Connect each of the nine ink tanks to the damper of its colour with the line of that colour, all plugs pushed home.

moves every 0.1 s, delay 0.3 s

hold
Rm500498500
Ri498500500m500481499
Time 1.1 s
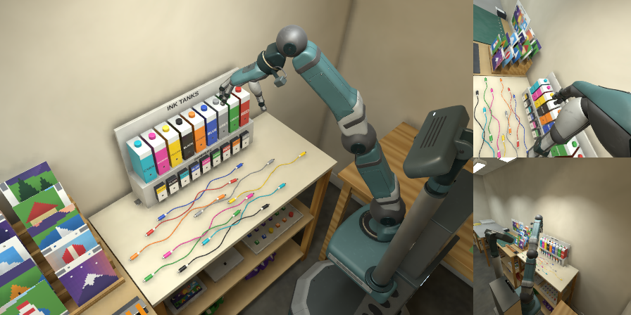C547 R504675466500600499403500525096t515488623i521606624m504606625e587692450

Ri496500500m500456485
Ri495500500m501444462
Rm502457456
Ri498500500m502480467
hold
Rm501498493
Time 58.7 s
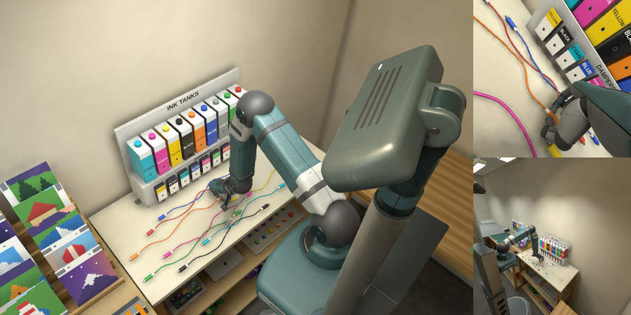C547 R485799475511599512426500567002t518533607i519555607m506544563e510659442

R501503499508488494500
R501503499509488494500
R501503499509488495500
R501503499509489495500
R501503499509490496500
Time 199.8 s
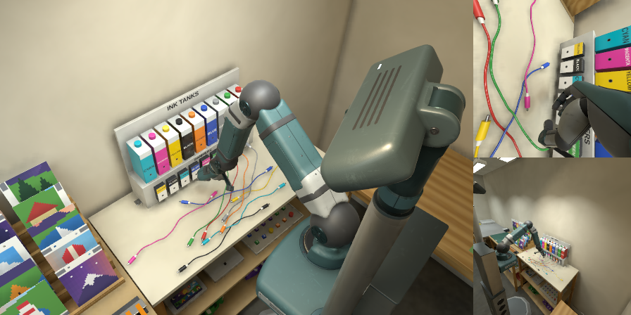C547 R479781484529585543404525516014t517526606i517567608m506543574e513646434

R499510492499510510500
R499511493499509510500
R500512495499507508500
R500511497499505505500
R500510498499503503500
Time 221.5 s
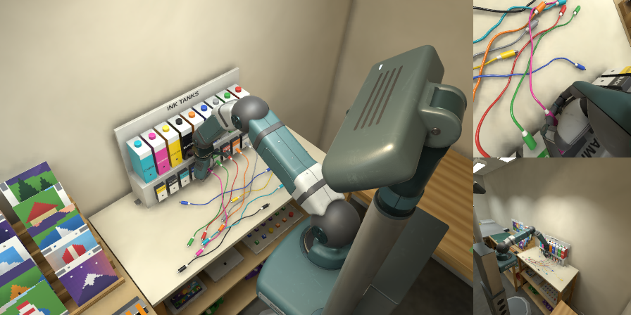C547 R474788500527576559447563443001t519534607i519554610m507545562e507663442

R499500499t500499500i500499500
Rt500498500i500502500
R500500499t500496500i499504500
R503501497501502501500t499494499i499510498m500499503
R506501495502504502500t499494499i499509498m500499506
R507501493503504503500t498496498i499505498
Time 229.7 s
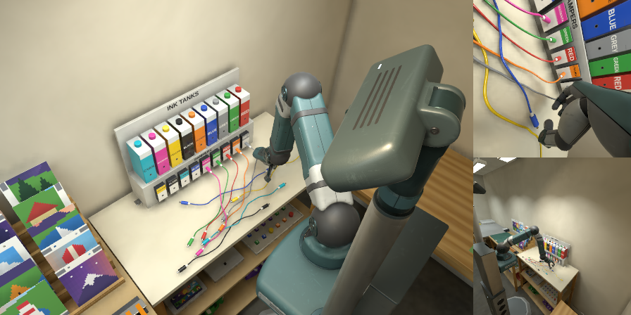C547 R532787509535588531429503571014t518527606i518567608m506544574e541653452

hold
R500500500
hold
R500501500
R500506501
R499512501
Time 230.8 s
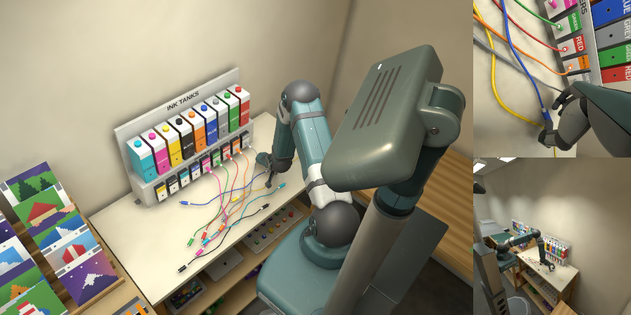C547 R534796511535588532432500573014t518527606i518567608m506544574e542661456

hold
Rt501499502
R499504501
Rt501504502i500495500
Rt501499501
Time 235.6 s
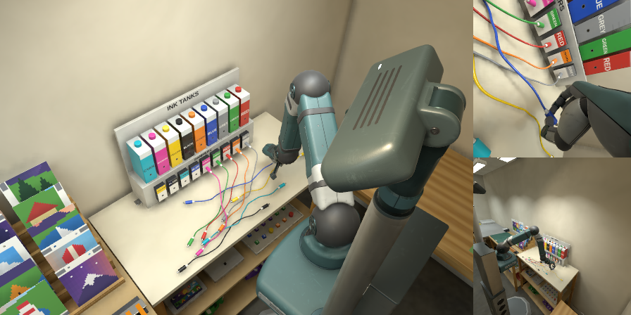C547 R541783511535589528438499578002t518533607i519554610m506545563e546650451

R519468502498511506500
R518467502498512507500
R516466501498512507500
R515465501498512508500
R512464501498512508500
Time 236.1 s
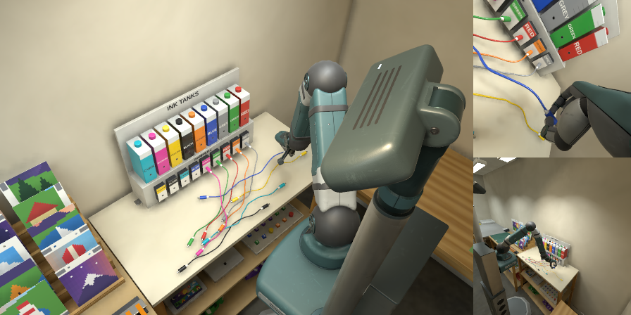C547 R551768511530593520454496589002t518533607i519554610m506545563e553637443

R509464501498511508500
R506463500498511508500
R503463500499511508500
R502464500499511508500
R501465500498511508500
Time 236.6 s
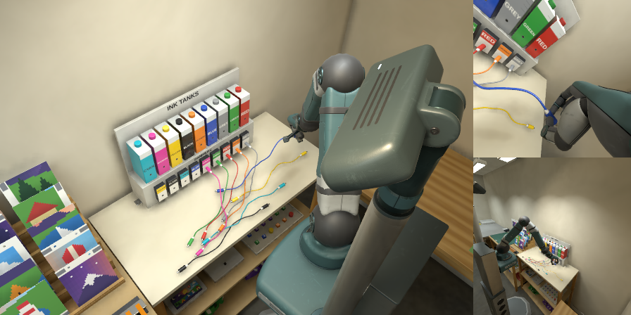C547 R557749511519597511476494597002t518533607i519554610m506545563e557625430

R501464501498510508500
R500465500499509507500
R496469497499505504500
R491474494499500502500
R486480490500498500500
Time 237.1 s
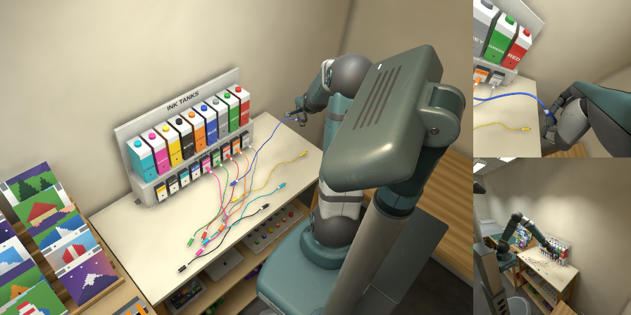C547 R557729511505600506497494600002t518533607i519554610m506545563e558616416

R482486487500496500500
R479490486500496500500
R479492486500496500500
R479494487500495500500
R480495487499496500500
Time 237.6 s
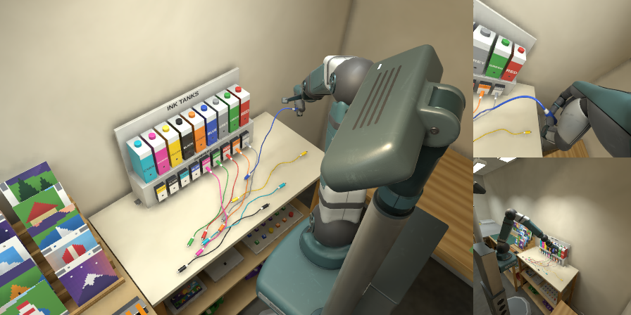C547 R553716508501600505499495600002t518533607i519554610m506545563e556612405

R480488487499496501500
R480479486500496500500
R480475485500495500500
R479475485500495500500
R478480485500495501500
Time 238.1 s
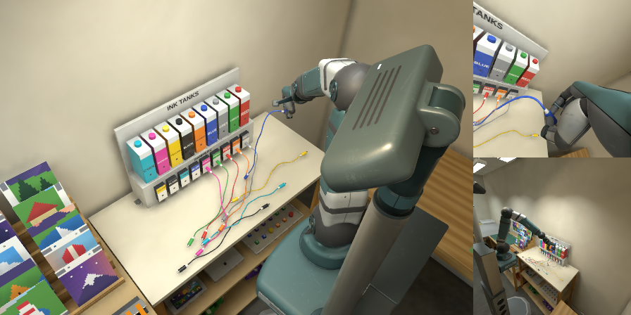C547 R541711500500600505490495599002t518533607i519554610m506545563e555610397

R475485483499494501500
R469490478499492501500
R463494474500491501500t501513491i504482487
R460497472500490501500
R459499472499489501500t501516489i504480485
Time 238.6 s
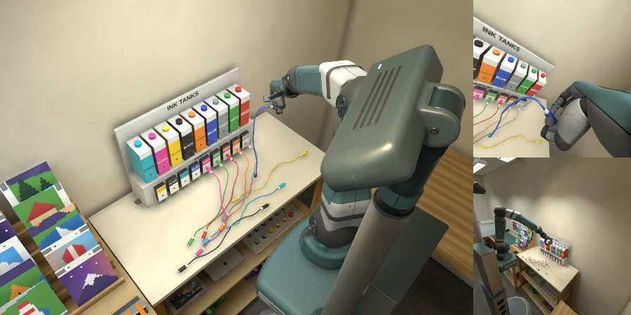C547 R530700491499600505480495598002t518533607i519554610m506545563e555608384

R458500472499488501500t502519488i505478483
R457500472500488501500t502521486i506476480
R456500472500488501500t503523484i506474478
R456500471499487501500t503525481i507473475
R455500471499487501500
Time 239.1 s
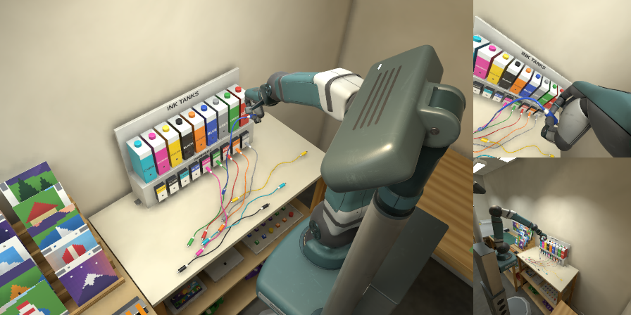C547 R510698477498600504461495592001t518533607i519554610m506545563e557607377

R455500471499487501500t503525482
R454500470499487501500
R454500469499487501500
R454500469499488501500
R454500469499488501500
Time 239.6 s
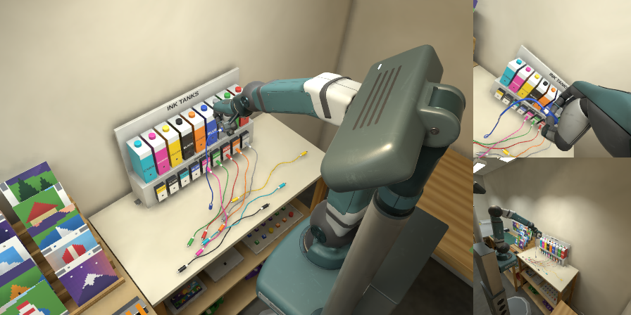C547 R487698462496600503441495580000t518534607i519554610m506545563e558607377

R454500468499488501500
R455501468499489501500
R461504471500490501500
R467508476500492501500
R472512479499494501500
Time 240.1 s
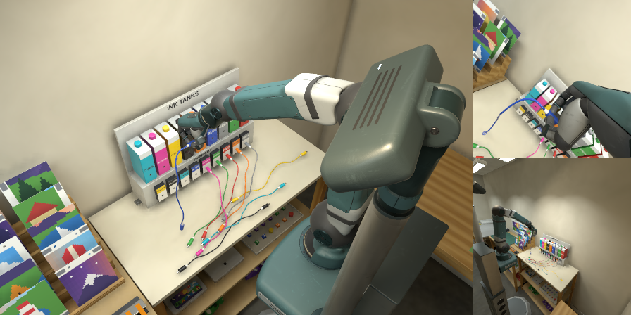C547 R466698448495600501425496566000t518534607i519554610m506545563e553608381

R476515481499495501500
R477516482500495501500t503523483i507473476
R479514483500495501500t502520486i506475479m500501499
R487509489t502517489i505478483m500501498
Rt501513491i504481486
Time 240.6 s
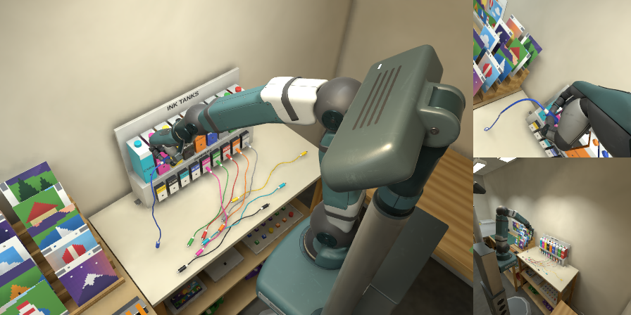C547 R448702436494600499416496554000t518534607i519554610m506545563e544609385

Rt501510493i504483488
hold
hold
Rt501511493m500500501
hold
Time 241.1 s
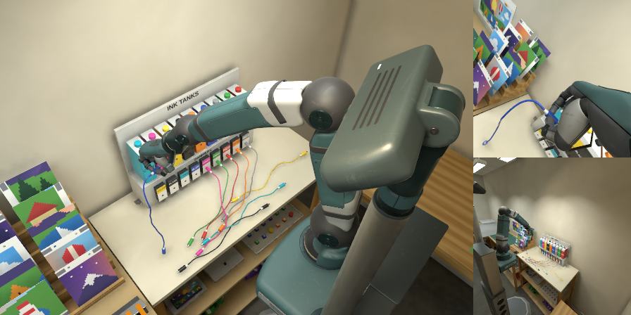C547 R441707431493600499413495549001t518534607i519554610m506546561e539610387

R500500500
hold
hold
hold
hold
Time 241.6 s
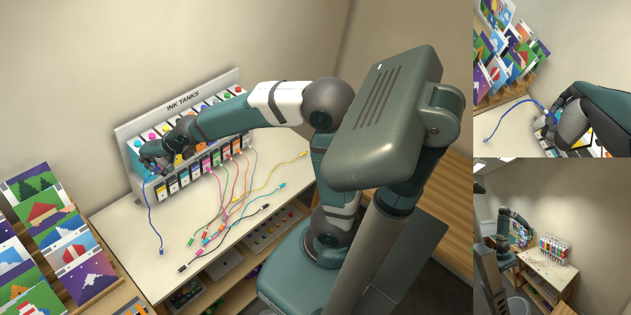C547 R441707430493600499413495549002t518533607i519554610m506546562e539610387

hold
hold
hold
R498503499500499500500
R497506499
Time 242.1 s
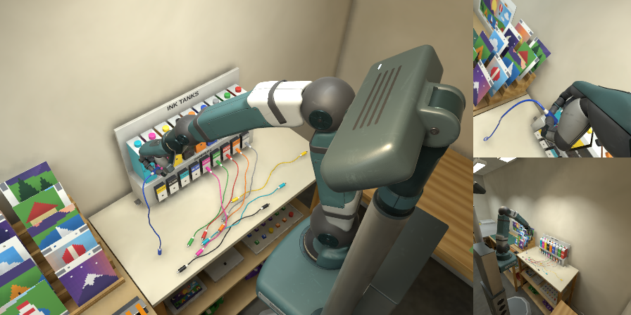C547 R441707430493600499413495549002t518533607i519554610m506546562e539610387

R496506500
R496506500
R497506500
R497506500
R496506500
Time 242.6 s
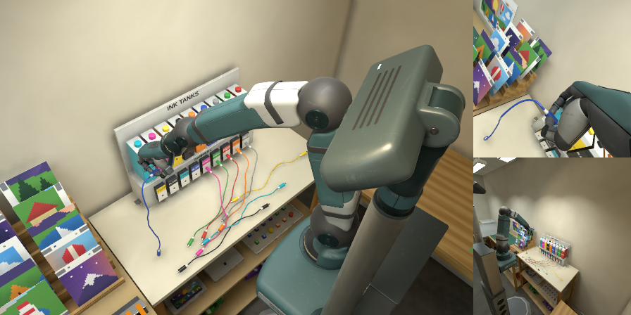C547 R440709430494600499413495548002t518533607i519554610m506546562e537610388

R496507500500499500500
R496507500
R498506501
R507506505500502500500
R516507511500504500500
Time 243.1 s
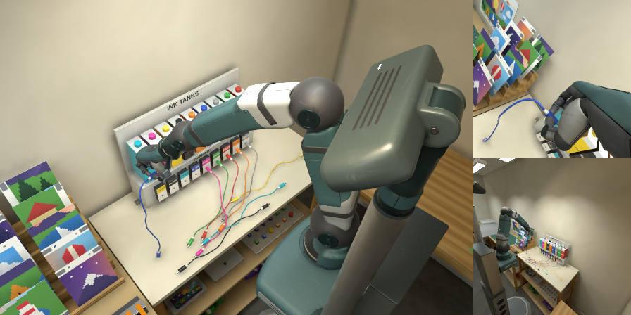C547 R438712430494600499412495548002t518533607i519554610m506546562e534611389

R525510516500506500500
R531514520500507500500
R535518523500508500500
R539522526500510500500t500513492i504482487
R540524527501510500500
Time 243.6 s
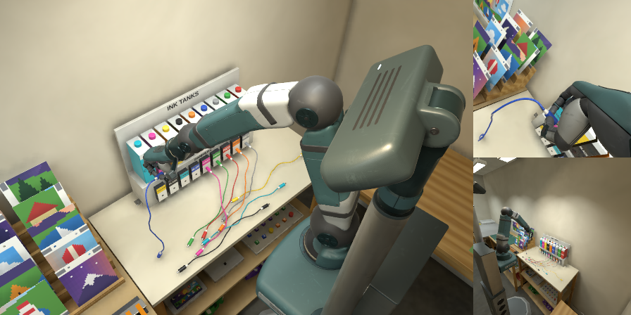C547 R444717434494600499415495552002t518533607i519554610m506546562e535611390

R540526527501510499500t501516490i505480484m500500501
R539527527501509498500t502518488i505478482
R538528527501508498500t502521486i506476479
R538530526501508497500t503523484i507474477
R537532525501507496500t503525482i507473474
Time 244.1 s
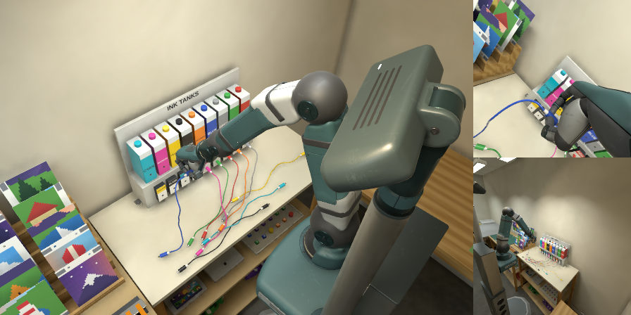C547 R464729447493600500425495566002t518533607i519554610m506546562e536611394

R535534525501505496500
R532536524502504495500
R527539524502501493500
R522542523501497491500
R515540521501493490500
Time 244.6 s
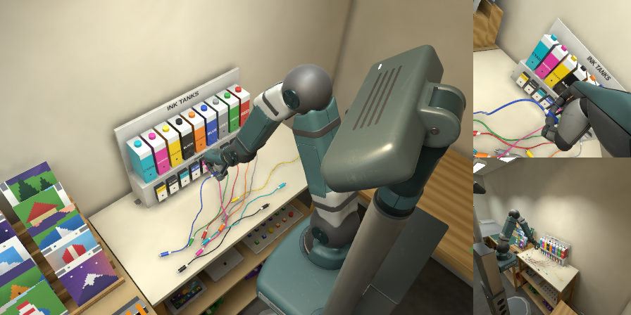C547 R483746460499600503435498576001t518534607i519554610m506546563e532616407

R510536519502490489500
R505529516502488489500
R501523512501486490500
R497517509501486490500
R494512506500485491500t503522485i507474477
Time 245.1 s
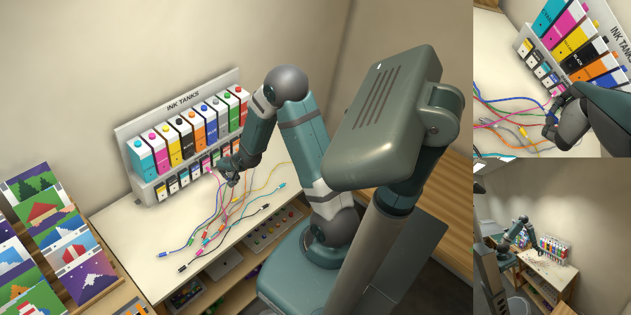C547 R493765471513599505431506572001t518534607i519554610m506546563e525630426

R492509505500485491500t503518487i506476480m500500499
R491508503500485492500t502515490i505479484m500500498
R490506503500484492500t501511493i504483487
R490505503500484492500i504483488
R490505502500484492500t501511493m500500501
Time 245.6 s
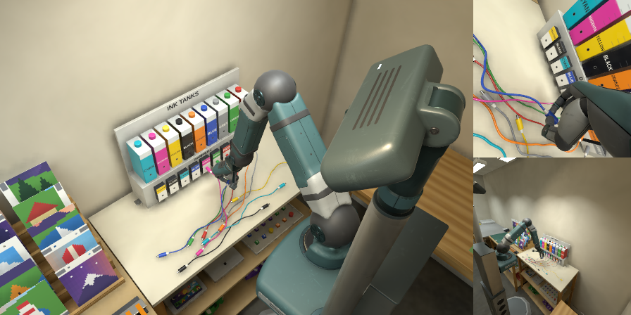C547 R493776477531594513415521549001t518534607i519554610m506546563e520638432

R490505501500484493500
R489505502500484493500
R489505502500484493500
R489505502500483493500
R489504502500483493500t501513492i504482486
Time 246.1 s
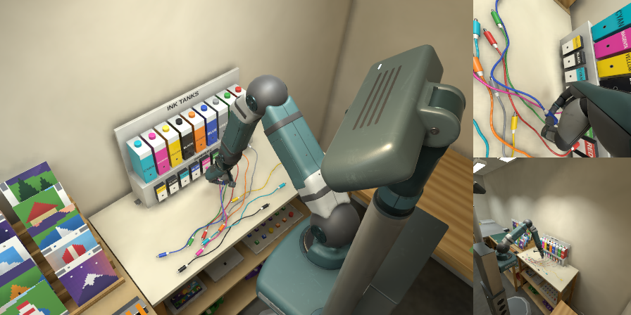C547 R488779478540589524409535521002t518533607i519554610m506546562e516642433

R488504502499484493500t501511493i504483488
R488504502499484494500
R488504503499484494500
R488504503499483494500
R487505504499483494500t501513492i504482486
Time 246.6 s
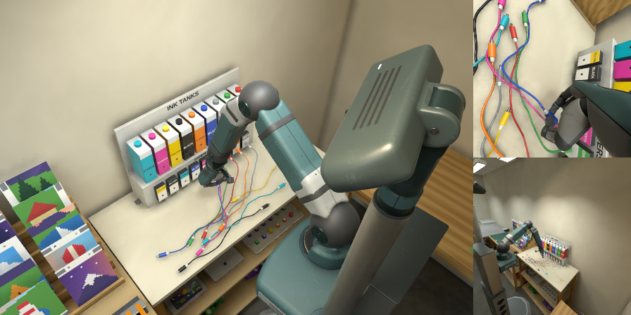C547 R482782480542583536412547492002t518533607i519554610m506546562e511646434

R486505505499484495500
R485505507499484495500
R485506508499485495500t501515490i504480484
R486505509499488496500t502518489i505478482
R487504509499490497500t502520486i506476479
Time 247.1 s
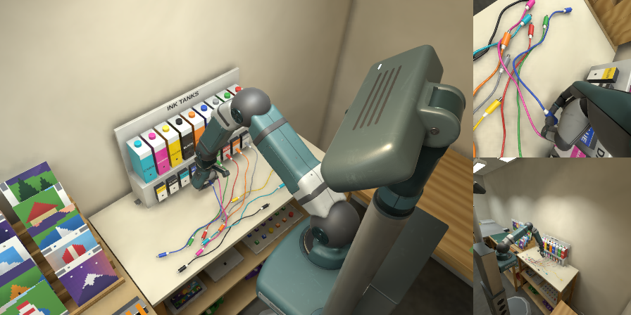C547 R475784483538580547425556465002t518533607i519554610m506546562e507652434

R489503507499493498500t502523485i506474477
R492502506500496499500t502519487i506477480
R496502503500498500500t502515490i505480484m500500499
R499500501500499500500t501511494i504483488
hold
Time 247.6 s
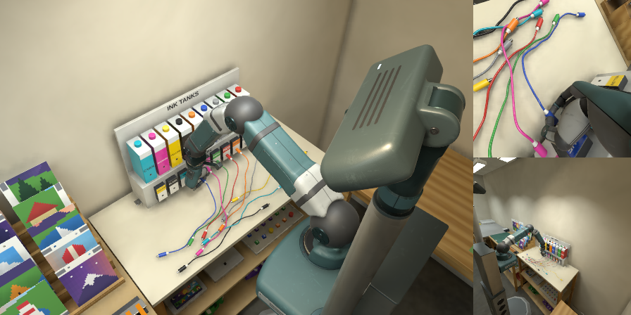C547 R467787488533578553439560449001t518533607i519554610m506546562e503659436

Rm500500501
hold
hold
hold
R499504501496503496500
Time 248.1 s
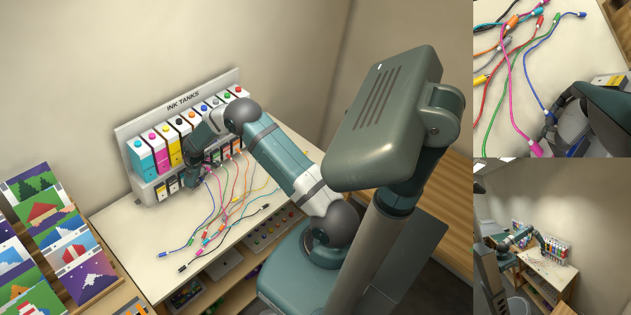C547 R466787488532578554440561448002t518533607i519554610m506546562e503660436

R499507502492506493500
R498506503494505495500
R496502503
R496500503
R496500504
R497500505
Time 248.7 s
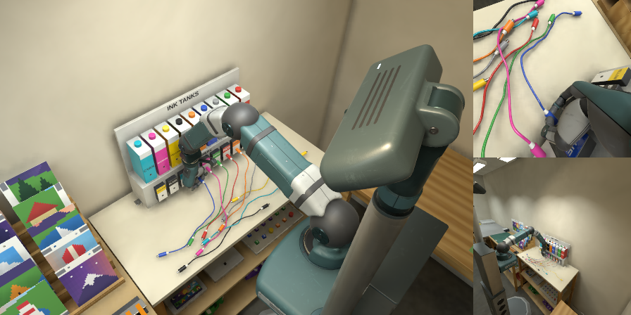C547 R466789489540580546441560447002t518533607i519554610m506546562e501666438

R498500503
R498498503t501514491i505481485
R498497503t501517489i505479483
R498497503t502519488i506477481
R498497502t501522485i506475478
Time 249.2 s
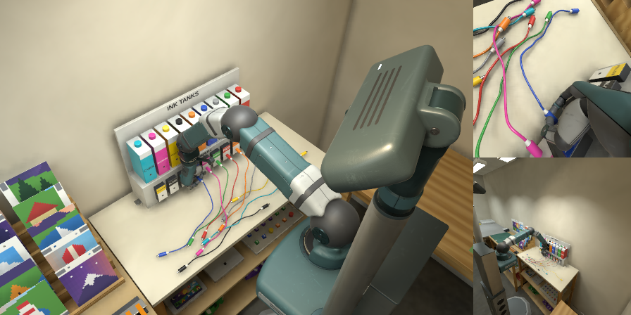C547 R464789490540580545441560447002t518533607i519554610m506546562e501668438

R498496502t502524483i507474475
R498496503t502525482i507473474
R498498503501499501500
R499500503501497501500
R498500503502496502500
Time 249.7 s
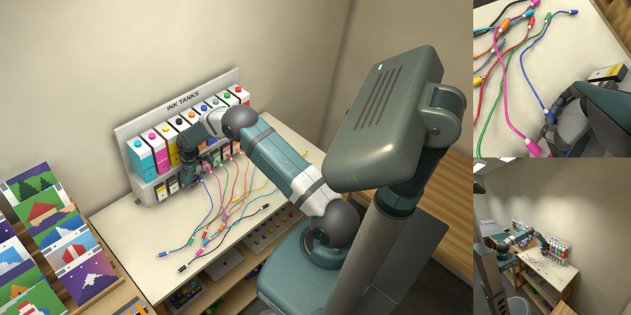C547 R464788490540580545441560447002t519533607i519554610m506546562e501667438

R497499503503495502500
R498499503504494503500
R499498504504494503500
R498498504505493503500
R497498504505493503500
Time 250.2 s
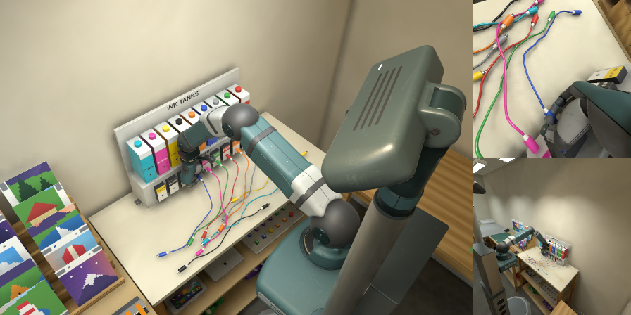C547 R464788491536579550442561445001t520534607i519554609m506546562e501666438

R496497503
R496497503
hold
hold
R498499501t499513493i503483489
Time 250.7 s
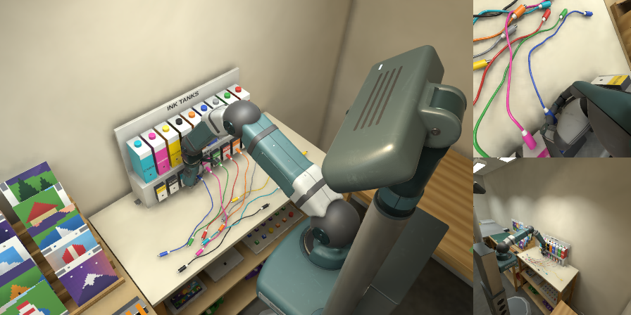C547 R464788492527577558446562443001t520534607i519554610m506546562e502663437

R500500499500500500500t501500500i500499500
R500500499t500498500i500502500
R501501499t500496499i499504499
R504501497501501501500t499493499i499509498m500499503
R507500494502503502500t498494500i499509498m500498507
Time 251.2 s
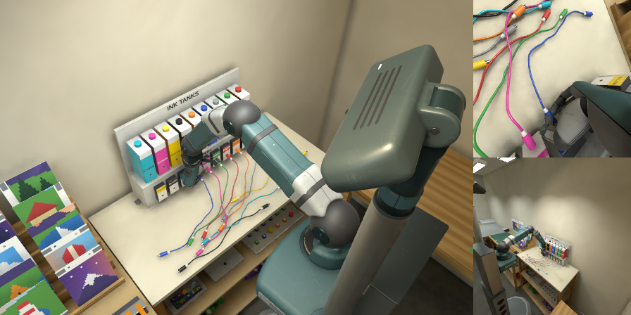C547 R464788492526577558446562443003t520533608i519555611m506546562e502663437

R508500492502504503500t498498500i500505499m500498507
R508501493502504503500t498504499i500500499m500499507
R504500496t499505499m500500505
Rm500500504
hold
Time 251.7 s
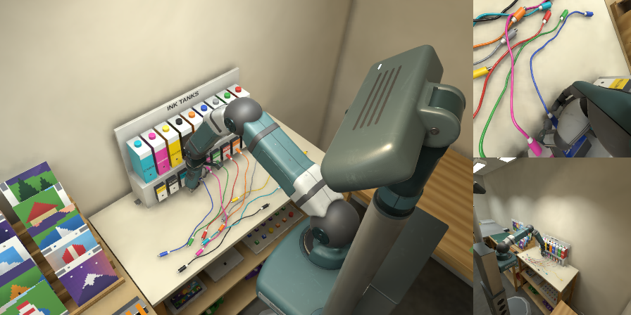C547 R466788489527576559441561447013t519527607i518564608m506543569e503660436

hold
Rt500503500i501495500m500500501
hold
Ri501495500
Rt499503500i500495500
R501500500t500503500i500495500
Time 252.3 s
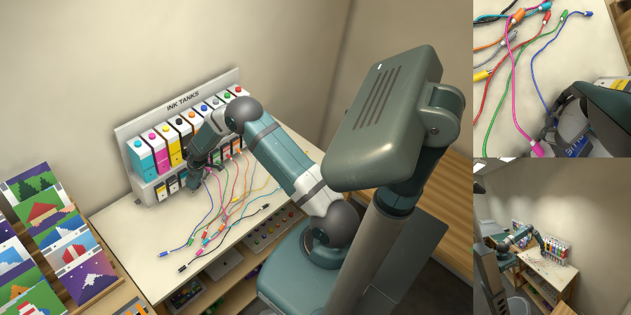C547 R467788489526576559440561448005t518532606i518561608m506543574e503659436

Ri500495500
R500500500t500503500i501495500
Rt500503500i501495499
Rt500500499i500498499
Rt500505497i501494496m500500498
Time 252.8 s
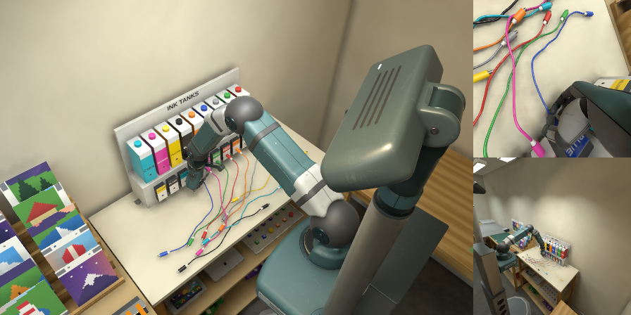C547 R467788489527576559440561448000t518536606i519554608m506543574e503659436

Rt501509495i502491494m500500497
Rt501510495m500500497
Ri502491494m500500497
Rm500500497
Rm500500497
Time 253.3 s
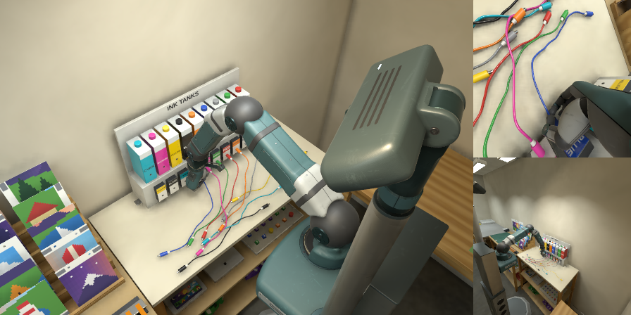C547 R467788488527576559440561448000t518536607i519552608m507543573e503659436

Rm500500497
hold
Rm500500497
hold
R500499501t502514492i503487491m500500497
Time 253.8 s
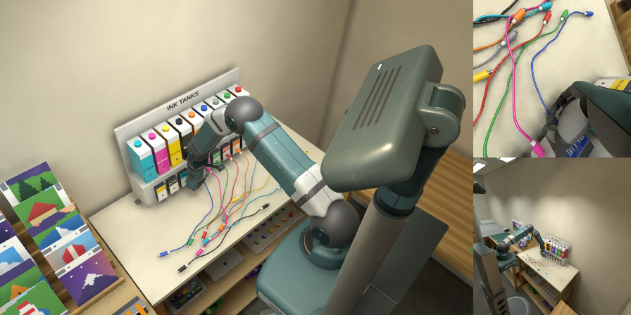C547 R467788488527576559440561448000t518536607i519552608m507543568e503659436

R499497501t502516491i504485490m500501498
R498496502t502516490m500501498
R496497504i504485489
R494498506t502517490i504485489m500501499
R493498508
